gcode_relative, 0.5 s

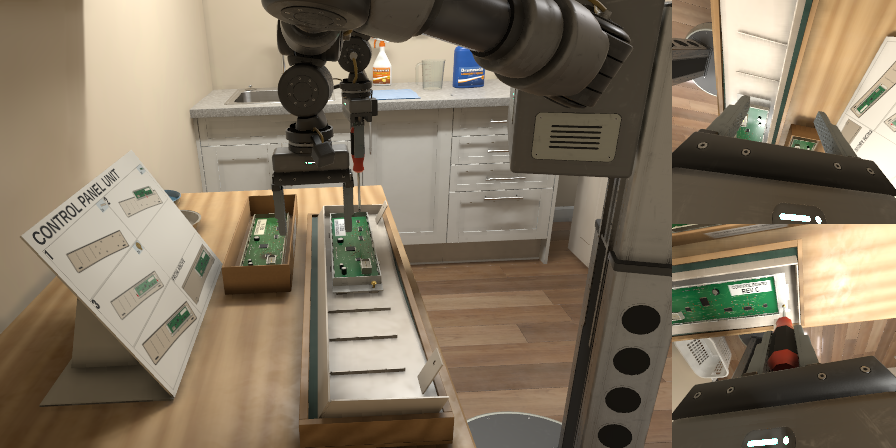R 452 -106 211, -1 0 -100, 41 -91 0, 28. L 418 310 201, -2 1 -100, 95 30 -1, 91. Base. Camera 171 1025 516, 26 -88 -38, -96 -27 -3

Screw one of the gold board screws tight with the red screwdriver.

T1 G91 G1 X-0.4 Y1.5 Z0.2 A0.5 B-0.1 C63.6 S0.0
